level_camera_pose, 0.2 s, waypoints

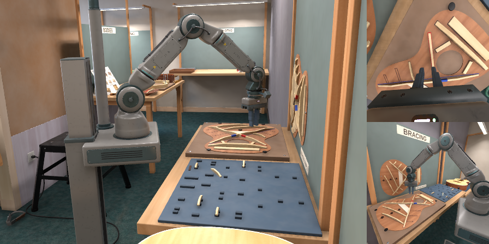R 310 381 1486, 0 100 0, -86 0 -51, 18. Base. Camera 482, -1 24 97, 100 3 0
R578595622500600500414500449018 B500500500

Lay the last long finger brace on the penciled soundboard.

R570595610500600500413500451018
